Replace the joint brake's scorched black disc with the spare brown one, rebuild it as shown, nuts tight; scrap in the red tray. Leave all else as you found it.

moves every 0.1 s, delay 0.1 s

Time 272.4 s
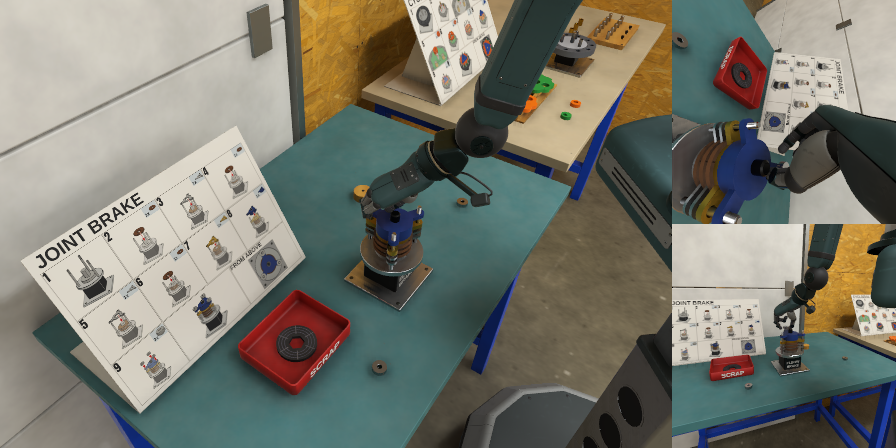C544 R521657424483588545406500465012t516528624i515568625m506544574e581525408

R493500535500507500500t499498500
R481501530i499494500
R478501519i499487499
R478499500500498500500i500494499
R481499484501496500500i500499500
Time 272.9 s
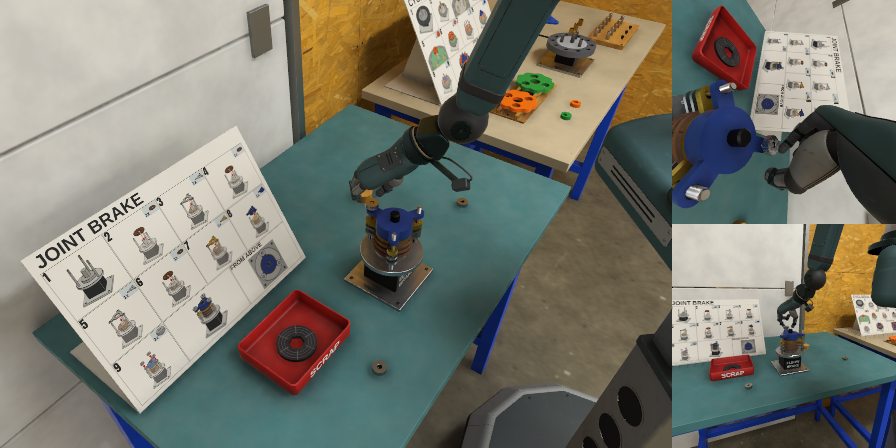C544 R513657433486588545405500470014t515526624i515567625m506543574e580528412

R493500471500494500500
R508500466500493500500
R521500472
R527501486t510506501
R525502502499502500500t512507501
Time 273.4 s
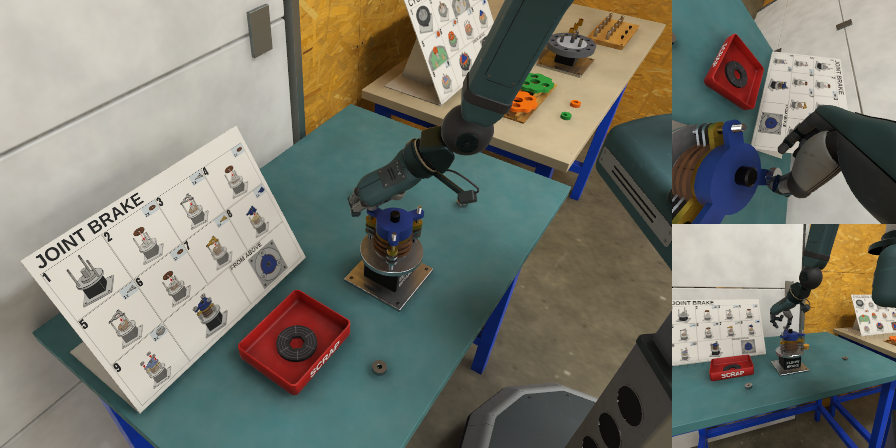C544 R517657421482588545407501462016t512525624i515568626m506543574e580526407

R519501516499505500500t505502500
R507501528499507500500t502499500
R493500535500507500500t499498500
R481501530
R478502519i499488498
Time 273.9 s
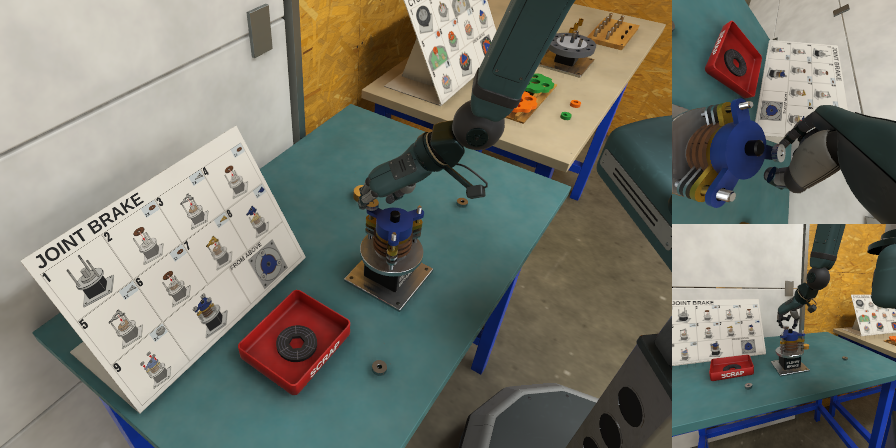C544 R517658432486588546404500470016t516526624i515571626m506543574e581527412

R478500500500499500500
R481499485501496501500i500499500
R493499471501494501500
R509500465500493500500i500501500
R521500472t507505500
